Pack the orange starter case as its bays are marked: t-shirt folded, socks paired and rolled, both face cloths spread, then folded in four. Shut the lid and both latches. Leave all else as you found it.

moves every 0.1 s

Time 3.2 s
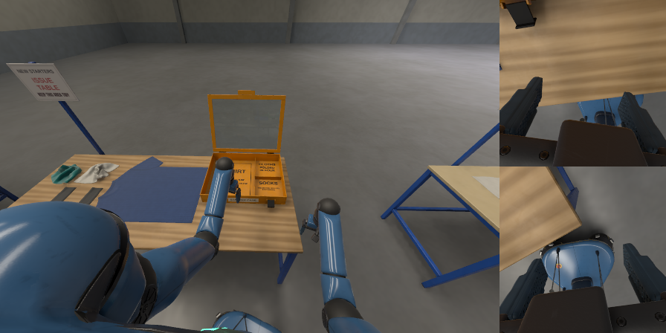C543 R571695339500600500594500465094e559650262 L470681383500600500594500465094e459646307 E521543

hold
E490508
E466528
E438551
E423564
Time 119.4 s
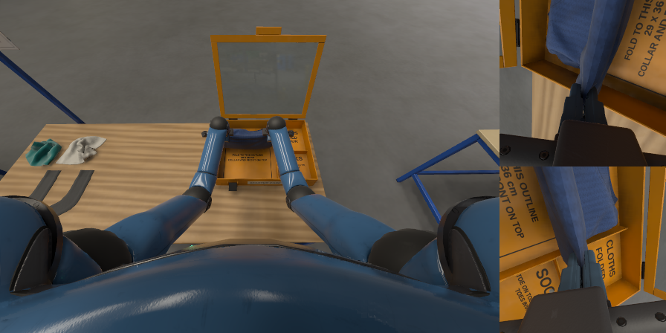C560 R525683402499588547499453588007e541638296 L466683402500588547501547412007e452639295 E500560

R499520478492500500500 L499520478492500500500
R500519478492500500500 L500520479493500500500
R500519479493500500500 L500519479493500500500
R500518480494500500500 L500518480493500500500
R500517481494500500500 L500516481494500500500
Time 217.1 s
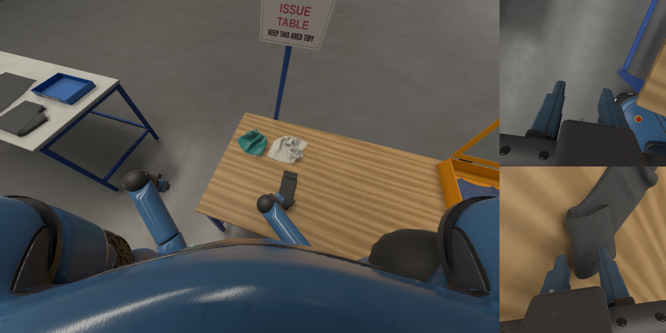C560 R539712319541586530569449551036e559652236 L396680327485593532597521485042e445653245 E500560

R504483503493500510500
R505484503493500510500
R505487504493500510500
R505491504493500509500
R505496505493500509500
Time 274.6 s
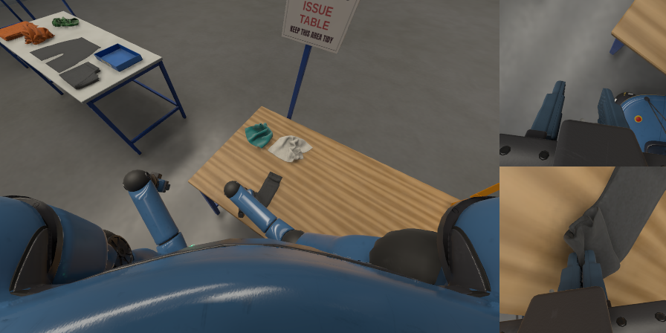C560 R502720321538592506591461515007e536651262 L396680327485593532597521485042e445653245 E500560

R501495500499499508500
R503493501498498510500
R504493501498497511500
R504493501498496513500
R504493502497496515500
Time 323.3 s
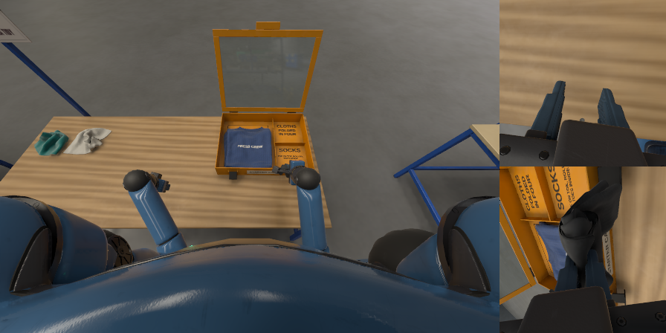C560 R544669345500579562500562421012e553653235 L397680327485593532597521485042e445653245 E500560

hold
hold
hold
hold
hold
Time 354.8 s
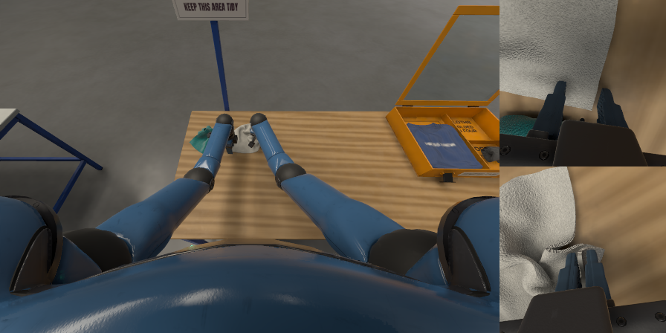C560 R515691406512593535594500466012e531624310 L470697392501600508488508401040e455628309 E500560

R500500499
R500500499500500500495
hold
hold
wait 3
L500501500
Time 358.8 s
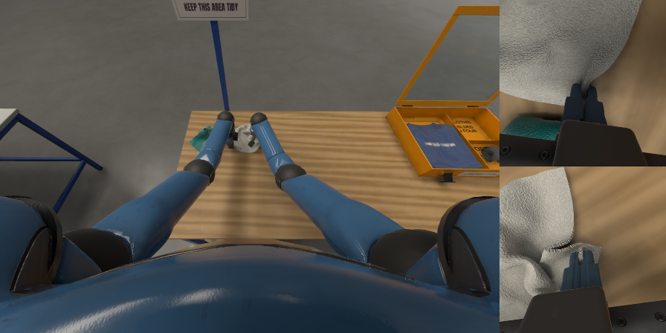C560 R515690406513593535593501464003e531624310 L471696396501600509489509401006e456623314 E500560

R505488497501508504500 L501486498502499501490
R506487496501508504500 L501483498503499500500
R506485497501508504500 L501482498503499500500
R505486496501509504500 L501483498503499500500
R505486496502509504500 L501483498503499500500
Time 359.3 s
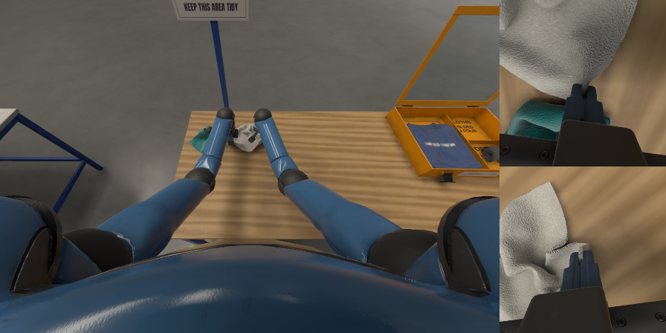C560 R518682404511593535585510449003e534628307 L472687395500599515490515402004e456628308 E500560

R506486496502509505500 L501483498503499500500
R506485496502509505500 L501483498504499500500
R506484495502509505500 L501482498504499500500
R506484494502509505500 L501482497504499500500
R506484495502509505500 L501481497505499500500
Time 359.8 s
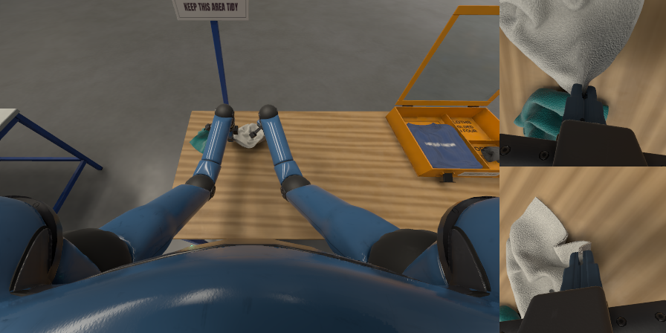C560 R521673402508592538574520436003e536632304 L472677394500598522492522403004e456632304 E500560

R506483495502510505500 L501482497505499499500
R507483493503510505500 L501481497505499499500
R507483493503510505500 L501481497505499500500
R506482493503510505500 L501481497505499500500
R506482493503510505500 L501480497506499500500
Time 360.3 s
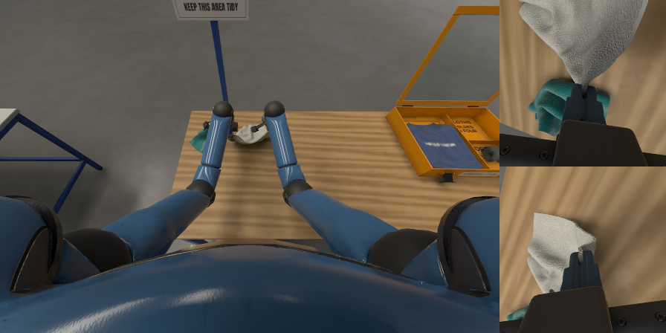C560 R524665399507591541560529425003e539635300 L473668392500595530494530405004e456635300 E500560

R506481493504509506500 L501480496506499500500
R506481493504509506500 L500480496506499499500
R506481492504509505500 L500479496506499499500
R505480493504509505500 L501479496506499500500
R505480493504508505500 L501480496506499500500
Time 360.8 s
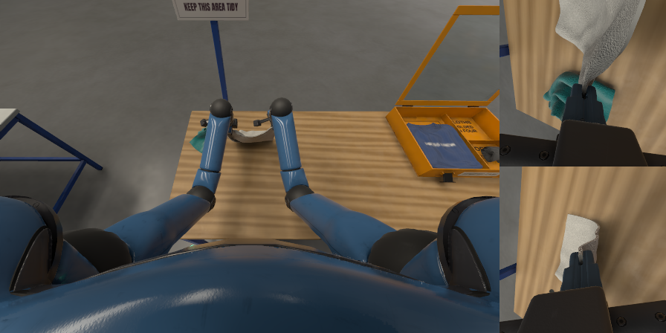C560 R528653394505588547541541419003e540637297 L473655390500591542496542409004e456638296 E500560

R504480492504508505500 L501479496506499500500
R504480492504507505500 L501478496506499500500
R504479492505507505500 L500477495506499500500
R504478492505507506500 L500477495506499500500
R503478492505507506500 L501477495506499499500
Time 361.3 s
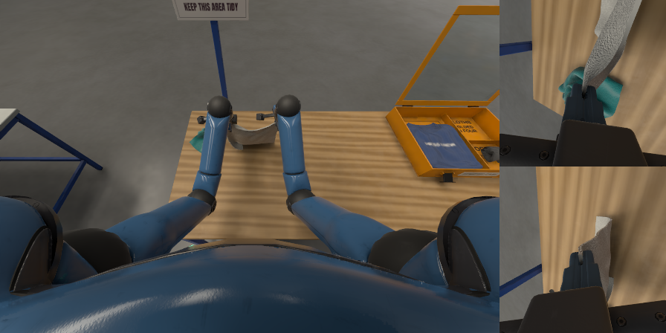C560 R530642390502584554525552418003e542639295 L473643387500586551498551414004e457639294 E500560

R503478492505507505500 L501477495506500499500
R503478491505507505500 L500477494506500500500
R503477491505507506500 L500476494507499500500
R503476491505506506500 L501475494507499499500
R503476492505506506500 L501475494506499499500
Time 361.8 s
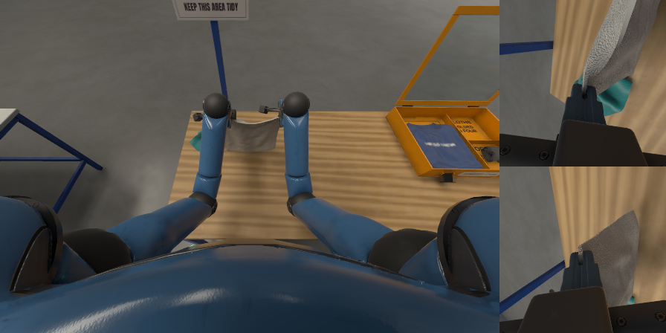C560 R532629385501579562509562422003e542640293 L474630384500579561499561421004e457639293 E500560

R502476491506506506500 L500475494506500500500
R502477492506505505500 L500476494506500500500
R501486495503503503500 L500485496504499500500
R500495498
L500500501501500500500
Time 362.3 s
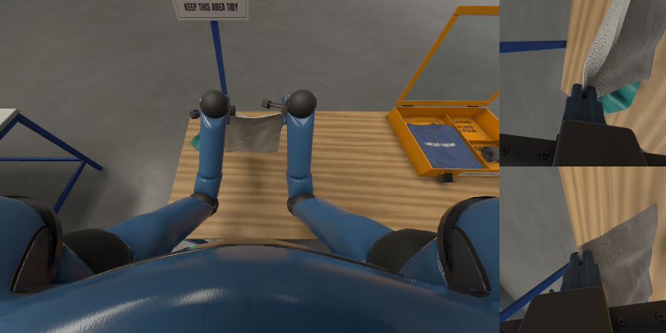C560 R532622382500575566500566425003e542640294 L474622382499575566500566425004e458639294 E500560

hold
hold
hold
hold
hold
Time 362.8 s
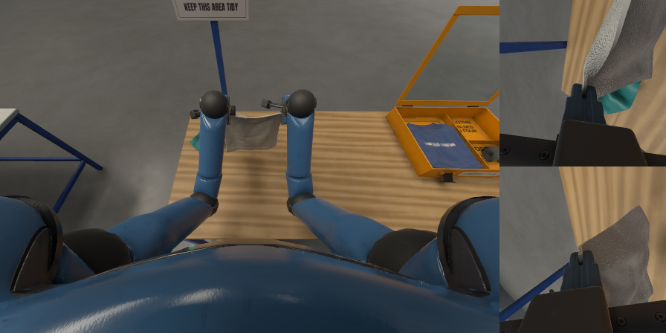C560 R532622382500575566501566425003e542640294 L474622382500575567500567425004e458639294 E500560

hold
R500499500501501501500
hold
R500500500500500500500
hold
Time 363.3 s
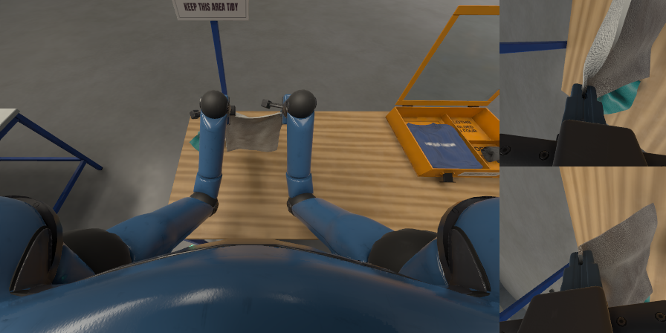C560 R532622383500575567500567425003e542640294 L474622382500575566500566425004e458639294 E500560

hold
hold
hold
hold
R500499499
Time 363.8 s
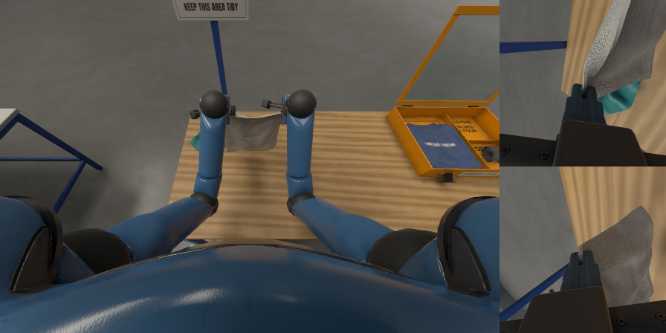C560 R532622382500575567500567425003e542640294 L474622382500575566500566425004e458639293 E500560

hold
hold
hold
hold
hold
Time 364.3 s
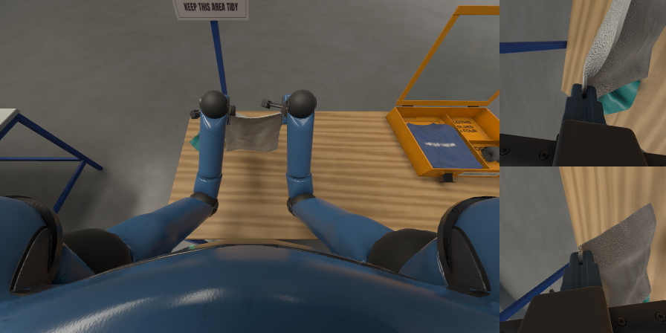C560 R532622382500575567500567425003e542640294 L474622382500575566500566425004e458639293 E500560

hold
hold
hold
hold
hold
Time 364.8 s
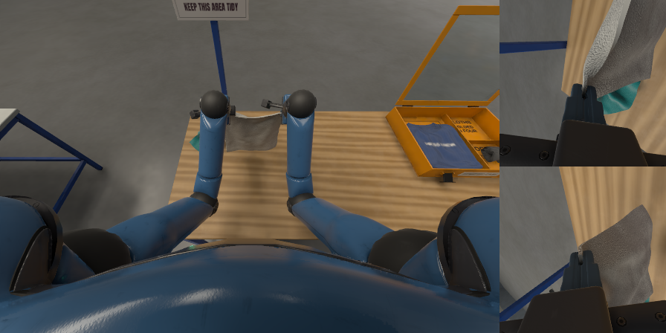C560 R532622382500575567500567425003e542640294 L474622382500575566500566425004e458639293 E500560

hold
hold
hold
hold
R501507499 L499506498
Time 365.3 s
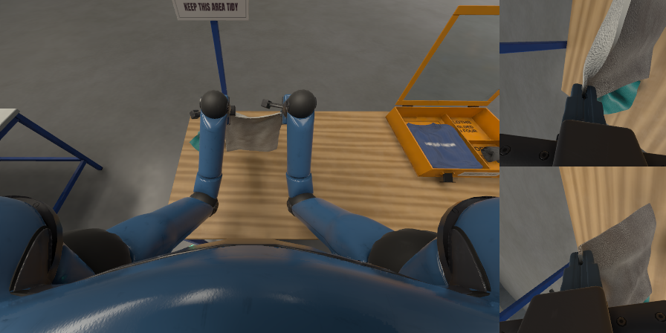C560 R532622382500574567500567426003e542640294 L474623382500575567500567425004e458639293 E500560

R502514497 L498513497500500499500
R502517495499501501500 L498516496499500499500
R502517494 L498516494
R502518494498500500500 L499516493499500500500
R501517493 L499517493499500500500
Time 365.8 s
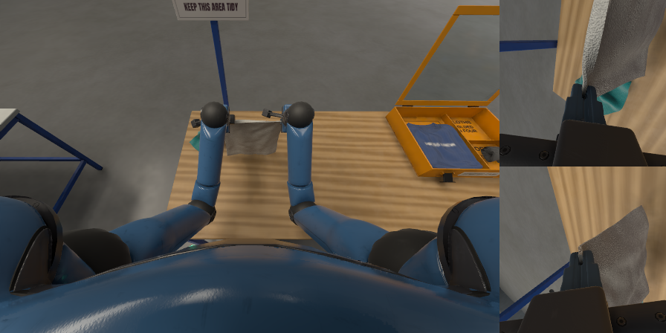C560 R533632380500576565499565424003e544643287 L473632380500576565500565424004e456643288 E500560

R500518492498500500500 L499517493499500500500
R500518491 L499518491498500500500
R500518489498500500500 L500517489
R500518487 L500518487499500500500
R500518485498500500500 L500518485498500500500
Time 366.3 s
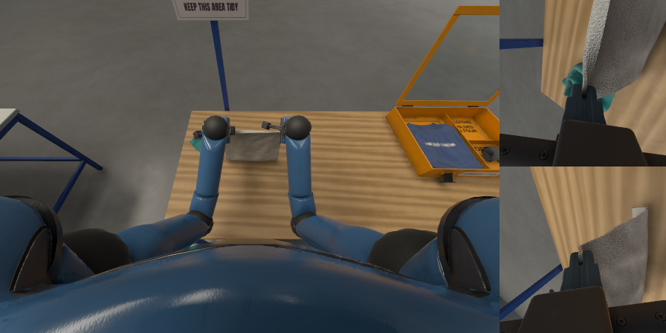C560 R533642374500578563500563422003e545647278 L473642374501578562500562422004e454647279 E500560

R500519484498500500500 L500518484498500500500
R500519483498501500500 L500519483498500500500
R500519482497501501500 L500520482498500500500
R500519481 L500519481498500500500
R500519481498500500500 L500519480497500500500
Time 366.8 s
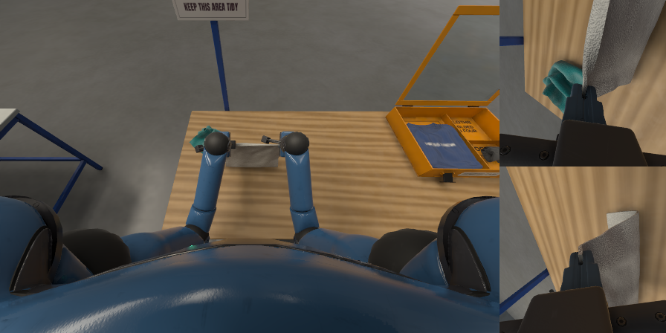C560 R533653364500580559499559420003e547651267 L473652364501580559500559420004e451650268 E500560

R500519480498500500500 L500519480497500500500
R500519480498500500500 L500519480497500500500
R500518480498500500500 L500519480497500500500
R500518481498500500500 L499518481497500500500
R500518481 L499518481497500500500
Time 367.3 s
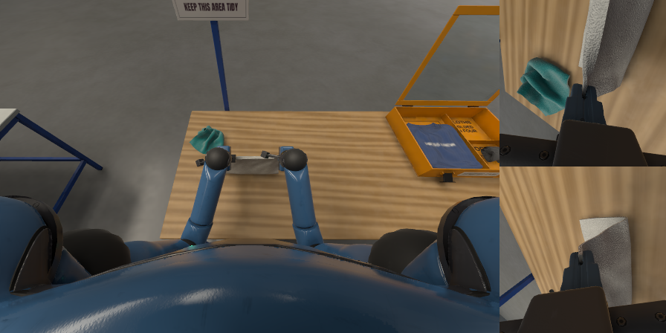C560 R533663354500582557499557418003e550653254 L473663353501584555500555416004e448653257 E500560

R500518481 L500518481497500500500
R500517482 L500518482497500500500
R500517483 L500517482497500500500
R500517483 L500517482496500500500
R500517482 L500516483496500500500
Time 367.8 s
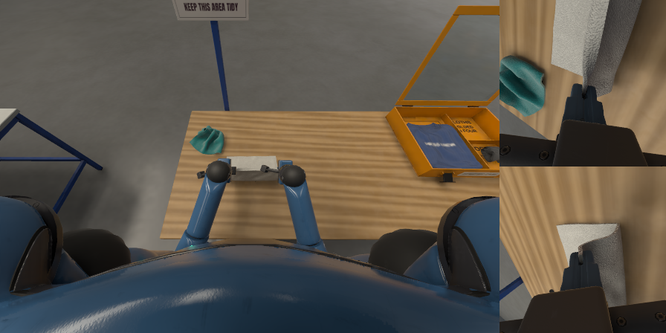C560 R533673344500582557499557418003e553653240 L473672343501586550500550414004e444653247 E500560

R499518482 L500516483496500500500
R500518482 L500516482496500500500
R500517482 L500517481496500500500
R500516482 L500516482496500500500
R500515482 L500515482495500500500
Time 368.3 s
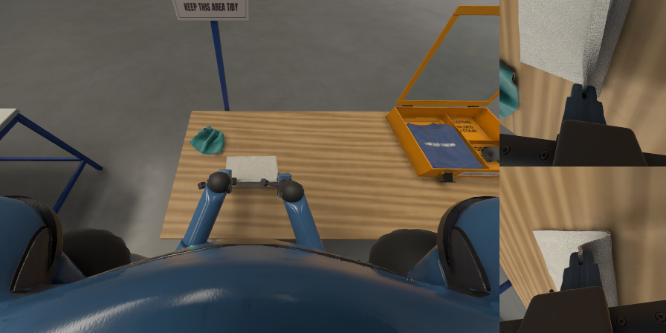C560 R533682334500582557499557418003e558651228 L473681334501590544500544410004e440653239 E500560

R500515482 L500515482495500500500
R500514482 L500515482495500500500
R500513482 L500515481494500500500
R500512481 L500514481493500500500
R499512481 L500513481493500500500
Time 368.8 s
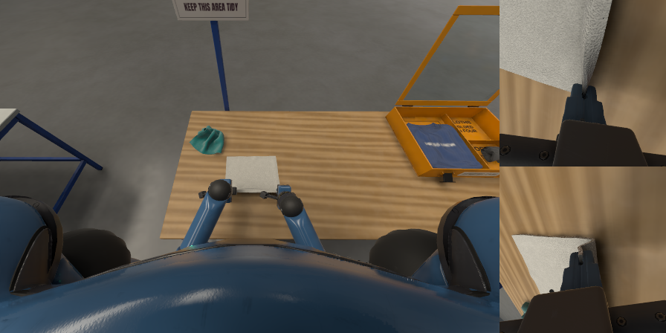C560 R533689324500582557499557418003e563648218 L473690324501594534500534406004e438652234 E500560

R500511481501500500500 L500512481492500500500
R500510481 L500512481490500500500
R500509481502500500500 L500512481489500500500
R500509483 L500511483490500500500
R500505489501500500500 L500506489494500500500
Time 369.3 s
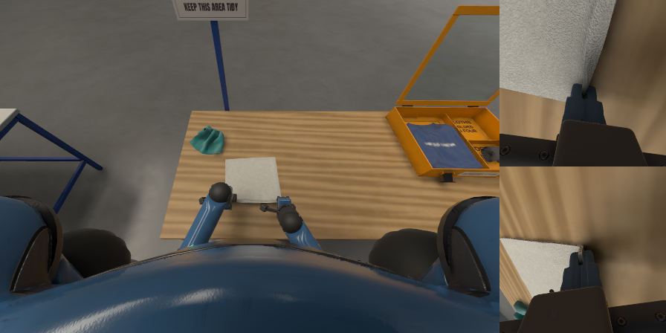C560 R533695314500581559499559419003e572644210 L473696314501598519500519402004e437652233 E500560

L499502496497500500500
R500500500
hold
hold
hold
R500499499500500500510 L500500498500500501511
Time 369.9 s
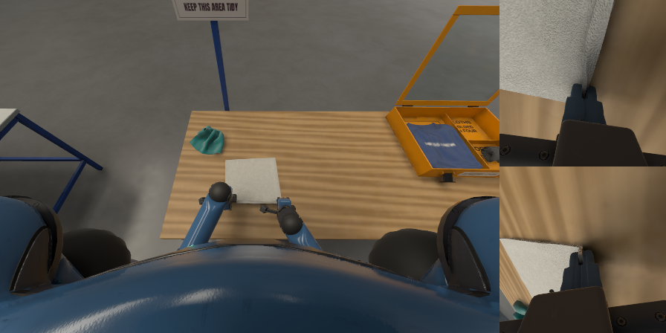C560 R533695314500581559499559419003e573643210 L472696313501599517500517401004e437652233 E500560

R500499499500500500514 L500500495500500501523
R500499498 L500500494
R500499497500500500513 L500500494500500500530
R500498496 L500499495
R501498495499500500503 L500498495500499500512
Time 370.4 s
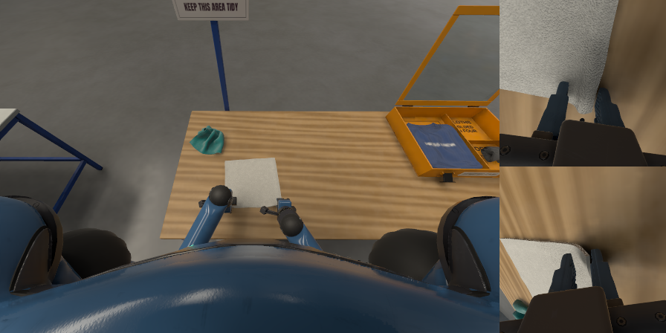C560 R533694312500581559500559419022e574642209 L473696311500598518499518402034e435652231 E500560

R501498493 L501497495
R500498491499500500500 L500497494501500500500
R500498489498500500500 L500497494
R501497488497500500503 L500496495502500500503
R501496489496500500500 L500495496
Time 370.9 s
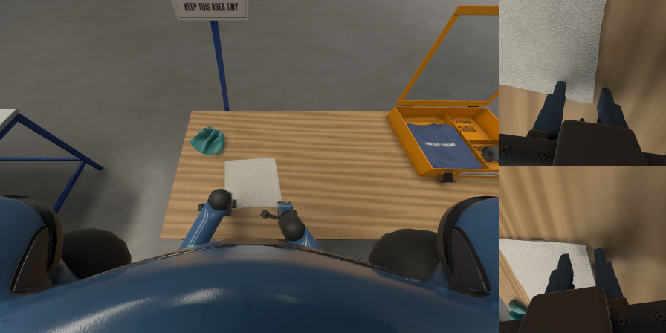C560 R533693307500583556500556417028e577641208 L473694307500598520500520402040e433651228 E500560

R500496492495500500503 L500494497501500500500
R499495498495500500500 L500493500501500500500
R500493502495499500503 L500492502
R500490505493499500500 L499491505
R499488508492500500503 L499490507499500500500
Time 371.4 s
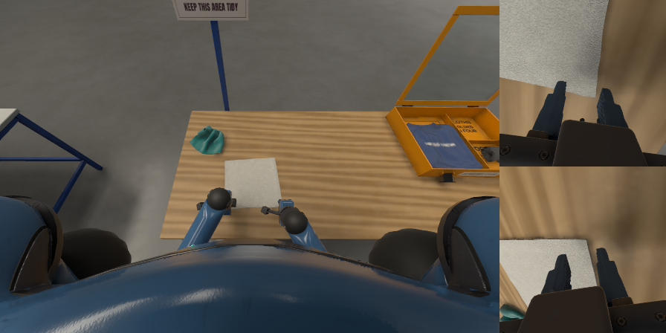C560 R533689307500589546500546411037e573643209 L472689308500598521500521402040e433651229 E500560

R499487511491500500500 L500488509
R500486513489499500503 L500486511499499500500
R499483516488499500500 L499485513498499500500
R499483517489499499500 L499486514498499500500
R500490511 L500491509
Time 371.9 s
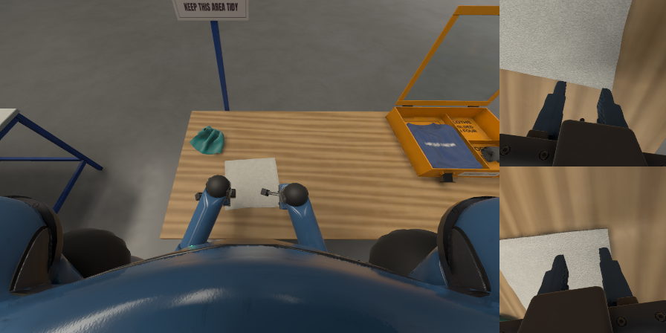C560 R533681314500596529502529404040e559651225 L472683314500598518501518402040e439653236 E500560

R500497504498500500500 L500497503499500500500
L500499499
hold
hold
R500500500
